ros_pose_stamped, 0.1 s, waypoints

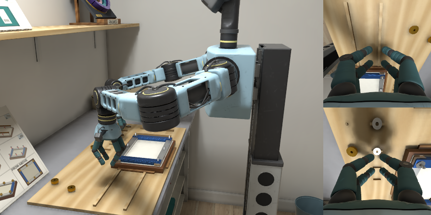R 552 -122 879, 0 5 -100, -100 -1 0, 10, tips 19 -13 131, 19 13 131, -19 13 131, -19 -13 131. L 424 266 940, 0 0 -100, 100 1 0, 19, tips 18 17 131, 19 -18 131, -19 -17 131, -19 17 131. Base. Camera 56 1143 1403, 20 -94 -29, -98 -21 0
right_pose: {position: {x: 0.5525, y: -0.1220, z: 0.8791}, orientation: {x: -0.709, y: 0.704, z: 0.019, w: 0.017}}
right_gripper: {position: 0.0101}
right_thumb: {thumb_x: 0.0185, thumb_y: -0.0132, thumb_z: 0.1310}
right_index: {index_x: 0.0186, index_y: 0.0131, index_z: 0.1310}
right_middle: {middle_x: -0.0186, middle_y: 0.0132, middle_z: 0.1310}
right_ring: {ring_x: -0.0186, ring_y: -0.0131, ring_z: 0.1309}
left_pose: {position: {x: 0.4242, y: 0.2664, z: 0.9404}, orientation: {x: 0.705, y: 0.709, z: -0.002, w: 0.001}}
left_gripper: {position: 0.0188}
left_thumb: {thumb_x: 0.0183, thumb_y: 0.0174, thumb_z: 0.1311}
left_index: {index_x: 0.0186, index_y: -0.0176, index_z: 0.1313}
left_middle: {middle_x: -0.0186, middle_y: -0.0173, middle_z: 0.1310}
left_ring: {ring_x: -0.0186, ring_y: 0.0174, ring_z: 0.1313}
base: {forward: 0.0000, left: 0.0000, turn_left: 0.000}

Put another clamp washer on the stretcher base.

right_pose: {position: {x: 0.5528, y: -0.1215, z: 0.8758}, orientation: {x: -0.712, y: 0.701, z: 0.017, w: 0.019}}
right_gripper: {position: 0.0110}
right_thumb: {thumb_x: 0.0185, thumb_y: -0.0131, thumb_z: 0.1310}
right_index: {index_x: 0.0186, index_y: 0.0142, index_z: 0.1307}
right_middle: {middle_x: -0.0186, middle_y: 0.0130, middle_z: 0.1306}
right_ring: {ring_x: -0.0186, ring_y: -0.0131, ring_z: 0.1306}
left_pose: {position: {x: 0.4237, y: 0.2668, z: 0.9402}, orientation: {x: 0.705, y: 0.709, z: -0.001, w: 0.003}}
left_gripper: {position: 0.0196}
left_thumb: {thumb_x: 0.0183, thumb_y: 0.0176, thumb_z: 0.1311}
left_index: {index_x: 0.0186, index_y: -0.0176, index_z: 0.1314}
left_middle: {middle_x: -0.0186, middle_y: -0.0173, middle_z: 0.1312}
left_ring: {ring_x: -0.0186, ring_y: 0.0171, ring_z: 0.1316}
base: {forward: 0.0000, left: -0.0004, turn_left: 0.000}
